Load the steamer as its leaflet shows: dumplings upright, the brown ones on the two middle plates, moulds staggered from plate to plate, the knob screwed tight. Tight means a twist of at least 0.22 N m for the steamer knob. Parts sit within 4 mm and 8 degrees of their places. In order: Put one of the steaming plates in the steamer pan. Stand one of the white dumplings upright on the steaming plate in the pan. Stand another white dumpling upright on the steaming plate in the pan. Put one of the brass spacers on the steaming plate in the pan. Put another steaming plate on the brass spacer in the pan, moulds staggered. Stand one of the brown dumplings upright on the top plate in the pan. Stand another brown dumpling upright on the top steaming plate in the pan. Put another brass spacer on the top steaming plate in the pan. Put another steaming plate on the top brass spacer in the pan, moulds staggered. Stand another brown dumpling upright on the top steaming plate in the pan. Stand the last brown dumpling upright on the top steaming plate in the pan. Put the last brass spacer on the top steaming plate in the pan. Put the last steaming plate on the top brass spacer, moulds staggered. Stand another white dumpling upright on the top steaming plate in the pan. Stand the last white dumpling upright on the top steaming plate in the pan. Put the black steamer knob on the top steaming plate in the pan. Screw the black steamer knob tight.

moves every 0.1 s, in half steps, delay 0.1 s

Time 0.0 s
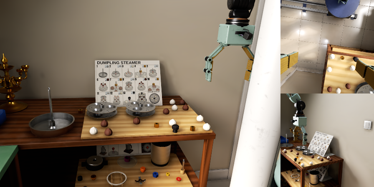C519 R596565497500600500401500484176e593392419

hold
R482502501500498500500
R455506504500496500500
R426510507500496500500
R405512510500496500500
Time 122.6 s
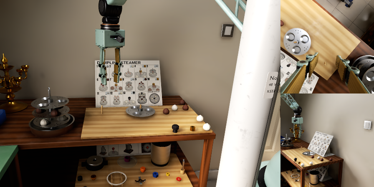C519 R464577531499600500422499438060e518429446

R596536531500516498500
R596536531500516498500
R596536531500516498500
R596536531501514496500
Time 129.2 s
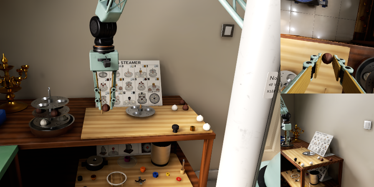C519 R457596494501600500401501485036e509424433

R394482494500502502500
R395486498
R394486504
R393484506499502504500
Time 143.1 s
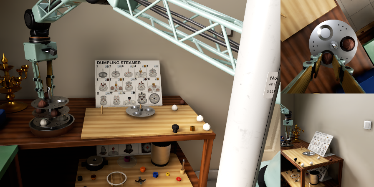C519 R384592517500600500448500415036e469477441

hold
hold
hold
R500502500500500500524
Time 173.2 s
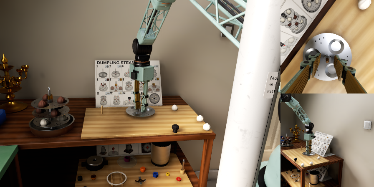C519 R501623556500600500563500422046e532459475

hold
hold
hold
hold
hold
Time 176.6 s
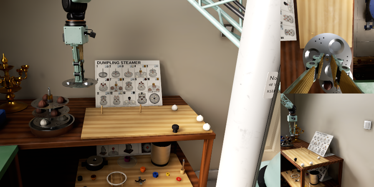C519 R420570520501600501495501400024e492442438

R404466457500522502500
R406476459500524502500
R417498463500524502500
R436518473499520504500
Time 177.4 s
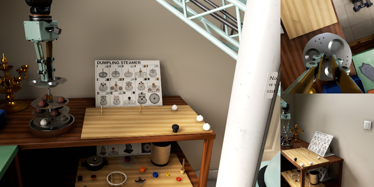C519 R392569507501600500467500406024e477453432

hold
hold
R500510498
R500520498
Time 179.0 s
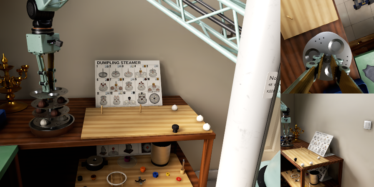C519 R392582507500600500466500406024e475457434

hold
hold
R500502500500500500536
hold
hold
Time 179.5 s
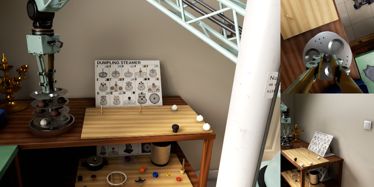C519 R392582507500600500466500406025e475457434

hold
hold
hold
R500484500
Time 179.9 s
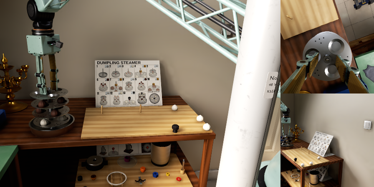C519 R392582507500600500466500406060e475457434

R502456500
R515430505
R534418514
R559430524
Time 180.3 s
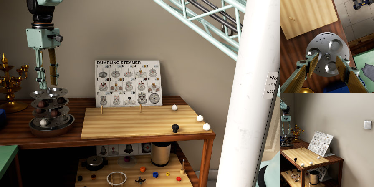C519 R394571508500600500466500406060e480450433

R582456531
R597486537
R601506540
R599516540
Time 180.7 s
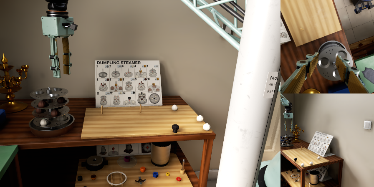C519 R410563514499600500466500406060e489441435

R597522537
R599524536
R599524538
R597522537
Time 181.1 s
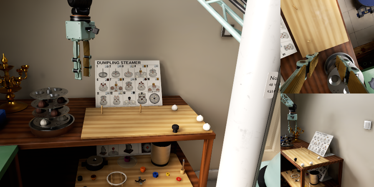C519 R434569524499600500466499406060e504434441

R597522537
R597524537
R597524537
R599522538
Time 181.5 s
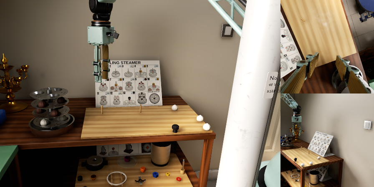C519 R453573531499600499466499406060e512433445

R599522538
R597522537
R597524537
R597524537
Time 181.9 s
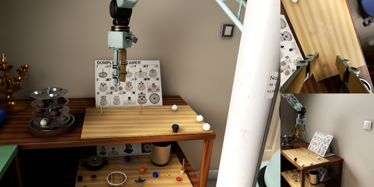C519 R475579539499600499466499406060e524432451

R599524538
R599524538
R597524537
R597524537
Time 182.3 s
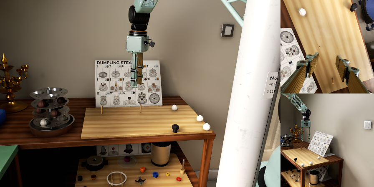C519 R500585549499600499466499406060e538434460

R597524537
R597524537
R597524537
R597526537
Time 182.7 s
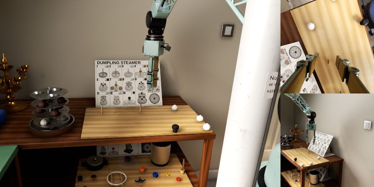C519 R519589556499600499466499406060e547436465

R597530537
R593538537
R588548534
R570556527
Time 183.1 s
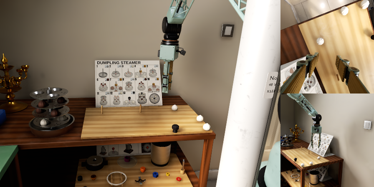C519 R540596564499600499466499406060e558442472

R548558518
R527552511
R511538506
R504522501
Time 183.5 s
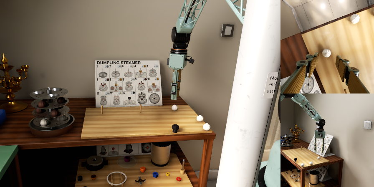C519 R552608569499600499466498406060e565450478

hold
R498502500
R498500500
hold
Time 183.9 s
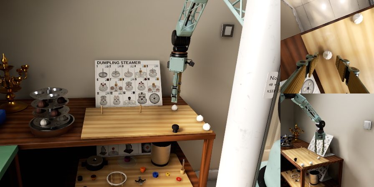C519 R552611569500600500466500406060e565452479

R500510500
R500530500
R498546500
R498550498
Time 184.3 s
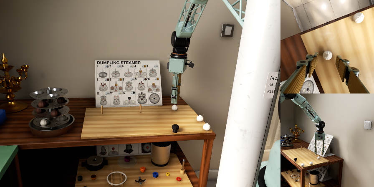C519 R552614569500600500466500406060e564454480

R500542500
R500528500
R500512500
R500504500
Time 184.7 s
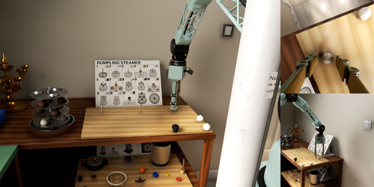C519 R552623569500600499466499406060e564459483

hold
hold
R500500500500500500472
hold
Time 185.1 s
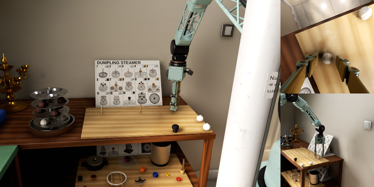C519 R552624569500600500466500406060e564459483

hold
hold
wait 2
R500498500500500500494
R500488500
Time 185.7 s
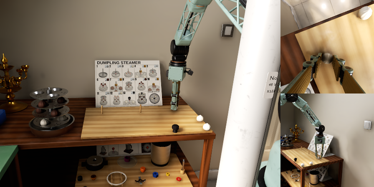C519 R552624569500600500466500406036e564459483

R500476500
R500460500
R500452500
R500456498
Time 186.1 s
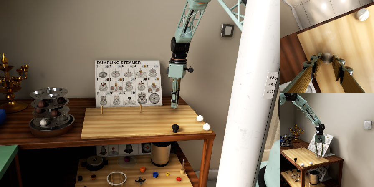C519 R552619569500600500466500406036e564456481

R500470500
R500486502
hold
hold
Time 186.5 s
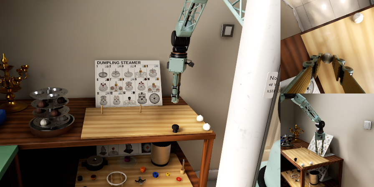C519 R552612569500600500466500406036e564452479

hold
hold
R473492489
R445482478
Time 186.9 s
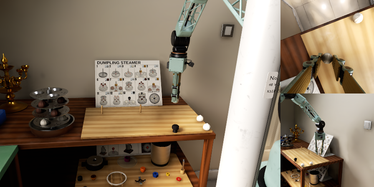C519 R552612569500600500466500406036e564452479

R420472470
R406470467
R401468464
R403468465
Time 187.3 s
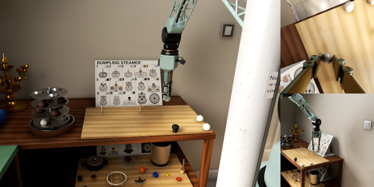C519 R536607563500600501466501406036e555446474

R403470463
R403468463
R403468465
R403470465
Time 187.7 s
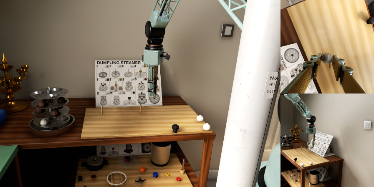C519 R511598554501600501466501406036e539440465

R403468465
R403466465
R403468465500498502500
R403472465
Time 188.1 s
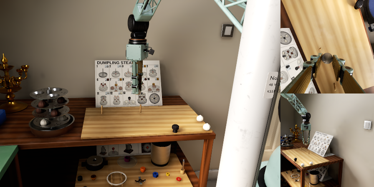C519 R492592547501600500466501406036e530438460

R403470465
R403468465
R403468465
R403468465
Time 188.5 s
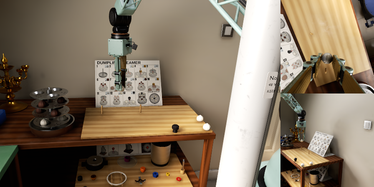C519 R468585538501600501467501406036e516436451

R403470463
R403468465
R403470465
R403470465
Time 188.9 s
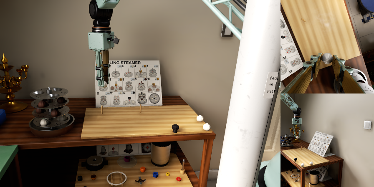C519 R449578531501600501467501406036e508436446

R403470465
R403470465
R403470465
R403470465
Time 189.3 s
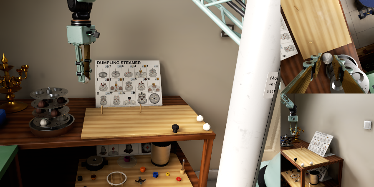C519 R428571523501600500467501406036e497440440

R401470462
R401472464
R403474465
R401484464
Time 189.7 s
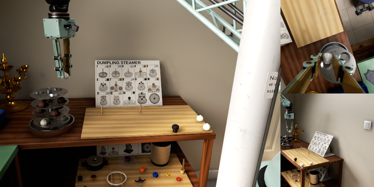C519 R403563514501600500467501406036e483448434

R403506465
R410532468
R433558476
R460572487
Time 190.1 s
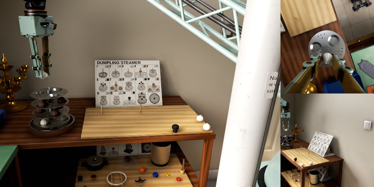C519 R383566506502600500467501406036e470462432

R482570497
R496558501
R502542502
R504526501
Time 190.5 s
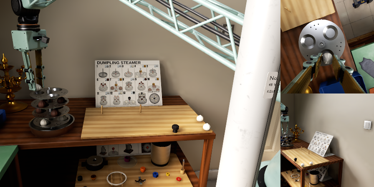C519 R379580505501600500467500406036e468467433

R502510502
hold
R500500500
hold
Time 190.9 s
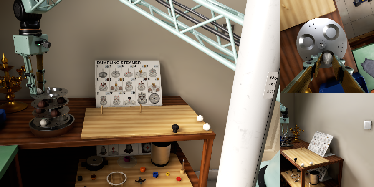C519 R379582505500600500467500406036e468467433

R500502500500500500524
R500500500
hold
hold
R500496500
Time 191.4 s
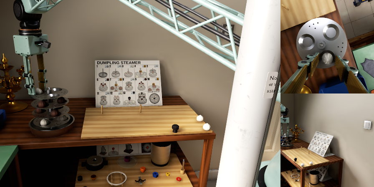C519 R379582505500600500467500406060e468467433

R502472500500502500500
R504442501500506500500
R516414501500510500500
R530408503500512500500
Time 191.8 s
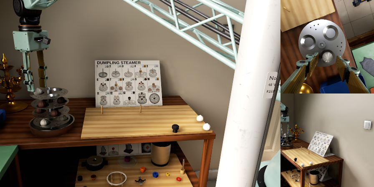C519 R380576505500600500465500406061e469464433

R556418508498514500500
R577440511498514500500
R595472513498514498500
R603496514498514498500
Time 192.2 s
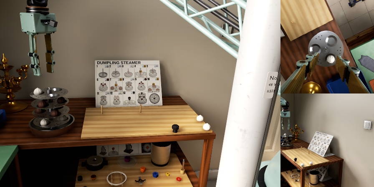C519 R394558507499600501454500411060e483444430

R605514514498514498500
R605520514498514498500
R603522514498514498500
R603524514498512498500
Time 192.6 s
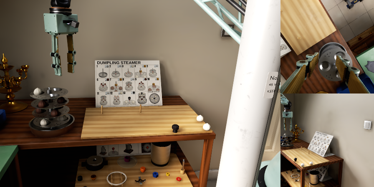C519 R417561510499600501445500416060e496432431

R605524514498512498500
R605522514499514496500
R603524514499514496500
R603524514499514496500
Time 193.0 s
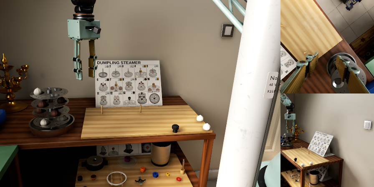C519 R440567514499600500437499423060e508425434

R603524514500514498500
R603524514500514498500
R603524514499514496500
R603524516499514496500
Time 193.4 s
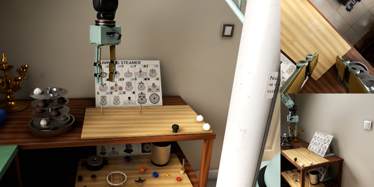C519 R463573516499600500429499430060e520420437

R603524514500512498500
R603524514500512498500
R603524514501514496500
R603524514499514496500
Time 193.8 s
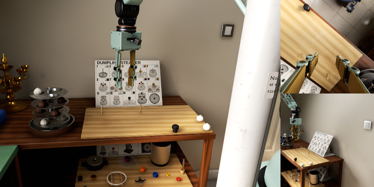C519 R486578520499600500422499438060e531417440

R603524514500514498500
R605526516500514498500
R603524514501514496500
R601524514501514496500
